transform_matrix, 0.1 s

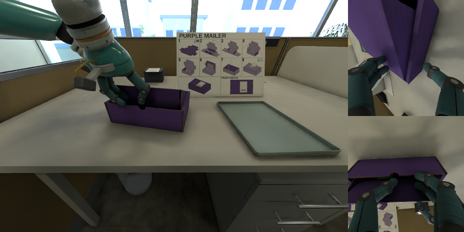R 487 115 93, 42 -9 -90, 21 98 0, 36, tips 0 -27 145, 12 26 146, -12 26 147. L 610 171 73, -7 -63 -77, 11 77 -63, 75, tips 0 46 145, 12 -49 146, -12 -45 147. Base. Head 0 32. Camera 190 0 223, 85 0 -53, 0 -100 0
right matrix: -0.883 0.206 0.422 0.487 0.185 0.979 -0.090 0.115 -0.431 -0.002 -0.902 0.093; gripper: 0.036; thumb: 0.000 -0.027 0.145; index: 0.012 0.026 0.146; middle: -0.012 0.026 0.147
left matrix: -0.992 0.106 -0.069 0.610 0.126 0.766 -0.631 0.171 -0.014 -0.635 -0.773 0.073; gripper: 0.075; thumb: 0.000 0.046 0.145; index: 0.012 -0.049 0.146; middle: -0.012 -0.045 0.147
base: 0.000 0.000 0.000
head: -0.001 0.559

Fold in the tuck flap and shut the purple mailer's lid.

right matrix: -0.881 0.209 0.425 0.473 0.189 0.978 -0.089 0.118 -0.434 0.001 -0.901 0.100
left matrix: -0.990 0.121 -0.075 0.605 0.142 0.780 -0.610 0.171 -0.015 -0.614 -0.789 0.065; gripper: 0.059; thumb: 0.000 0.047 0.145; index: 0.012 -0.028 0.145
